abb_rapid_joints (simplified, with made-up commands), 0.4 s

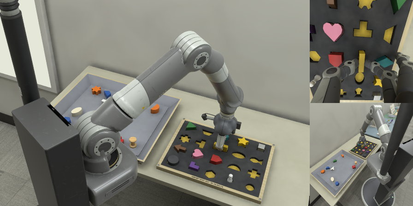R joints 13 52 8 95 -20 38 -36, 642 -69 853, 3 1 -100, 89 45 3, 12, tips 0 -18 176, 30 100 174, 0 17 178, -30 100 174. Torso joints 839. Base. Camera -369 -734 2042, 52 57 -64, 75 -66 2
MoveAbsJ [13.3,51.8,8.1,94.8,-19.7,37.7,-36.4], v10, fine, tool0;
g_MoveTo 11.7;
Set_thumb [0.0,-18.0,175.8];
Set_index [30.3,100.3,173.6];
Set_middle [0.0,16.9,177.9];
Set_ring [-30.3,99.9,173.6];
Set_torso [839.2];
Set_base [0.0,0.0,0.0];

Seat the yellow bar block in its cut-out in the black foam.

MoveAbsJ [13.2,52.8,7.9,94.5,-19.6,36.9,-36.0], v30, fine, tool0;
g_MoveTo 0.0;
Set_thumb [0.0,-13.9,174.1];
Set_index [30.3,100.6,173.5];
Set_middle [0.0,9.6,175.4];
Set_ring [-30.3,99.8,173.5];
